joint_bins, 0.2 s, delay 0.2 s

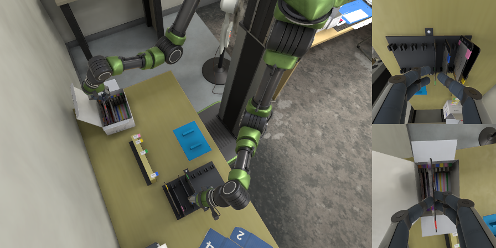R joints -6 27 89 -17 -83 -170, 650 -213 995, -11 -15 -98, -98 19 8, 0, tips 0 -8 144, 12 7 146, -12 6 146. L joints 36 12 97 44 -89 147, 511 395 936, -2 -36 -93, 98 -20 5, 13, tips 0 16 145, 12 -15 147, -12 -14 146. Torso joints 682. Base. Camera 673 537 1963, -25 -38 -89, -84 55 0

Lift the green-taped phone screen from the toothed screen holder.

128 128 128 128 128 128 0 128 128 128 128 128 128 128 128 128 128 128 128 128 128 128 26 128 128 128 128 128 128 128 128 128 128 128 128 128
